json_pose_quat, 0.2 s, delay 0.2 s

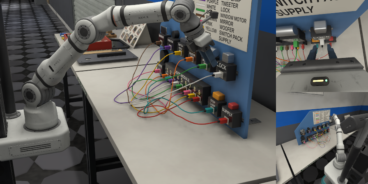R 661 -426 271, 53 0 -85, 1 -100 1, 36. Base. Camera 36 -1516 604, 29 90 -34, 95 -31 -1
{"arm": {"position": [0.661, -0.426, 0.271], "rotation": [0.002, 0.962, 0.004, 0.274], "gripper": 0.036}, "base": [0.000, 0.000, 0.000]}

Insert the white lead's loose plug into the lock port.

{"arm": {"position": [0.581, -0.426, 0.304], "rotation": [0.001, 0.962, 0.004, 0.272]}}
